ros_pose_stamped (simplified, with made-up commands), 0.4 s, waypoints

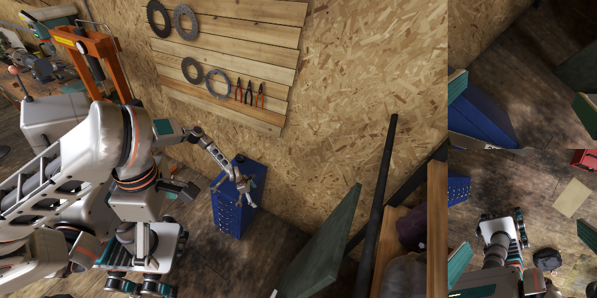R 453 -289 1444, 0 0 -100, 0 -100 0, 144. L 732 302 683, 55 -4 -83, -2 -100 3, 144. Camera 609 -486 1879, -7 72 -69, 100 7 -3
right_pose: {position: {x: 0.4529, y: -0.2887, z: 1.4439}, orientation: {x: 1.000, y: 0.000, z: 0.001, w: 0.000}}
right_gripper: {position: 0.1439}
left_pose: {position: {x: 0.7319, y: 0.3021, z: 0.6828}, orientation: {x: 0.957, y: -0.007, z: 0.289, w: 0.017}}
left_gripper: {position: 0.1440}

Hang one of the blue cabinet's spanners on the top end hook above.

right_pose: {position: {x: 0.4528, y: -0.2887, z: 1.4438}, orientation: {x: 1.000, y: 0.000, z: 0.000, w: 0.000}}
right_gripper: {position: 0.1440}
left_pose: {position: {x: 0.7025, y: 0.3422, z: 0.6777}, orientation: {x: 0.943, y: 0.274, z: 0.189, w: 0.006}}
